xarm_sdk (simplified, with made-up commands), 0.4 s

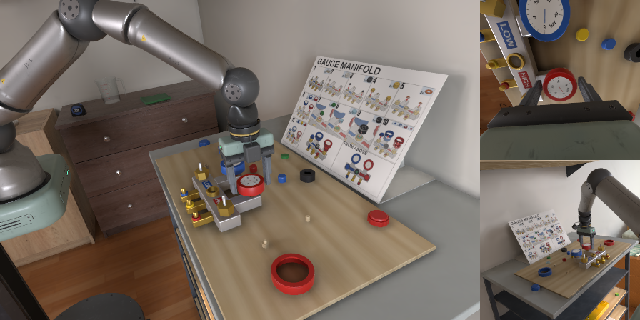R 574 -326 70, 0 0 -100, 100 -9 0, 72. Camera 349 -864 439, 32 83 -46, 91 -41 -11
arm.set_servo_cartesian([574.1, -326.1, 70.2, 179.9, 0.0, 84.7])
arm.set_gripper_position(557)

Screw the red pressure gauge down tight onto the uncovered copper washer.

arm.set_servo_cartesian([574.3, -326.7, 70.4, 180.0, 0.0, 113.1])
arm.set_gripper_position(426)
